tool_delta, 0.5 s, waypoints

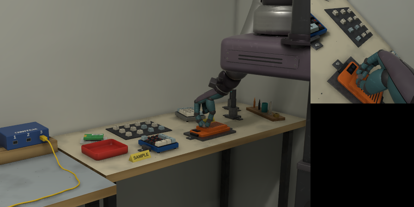R 176 446 1542, 0 100 -1, -76 0 65, 7, tips 14 34 124, 23 56 125, 6 56 125, -10 43 56, -22 42 51. Base. Camera 1311, 0 24 97, 100 0 0

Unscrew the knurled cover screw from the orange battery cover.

R497499500500499398493t503517494i499494498m500493497r500500500l500500500 B500500500
